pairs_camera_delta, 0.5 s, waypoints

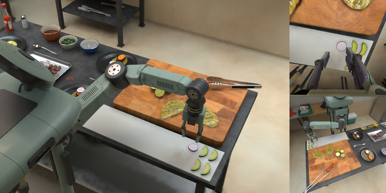R 195 159 1543, -2 75 66, 95 22 -23, 48. Base. Camera 1228, 1 -75 -66

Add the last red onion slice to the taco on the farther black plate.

position x=+9 y=+14 z=-5 rotation rx=-0.1 ry=+0.2 rz=-0.7 | base forward=+0 left=+0 turn_left=+0.0
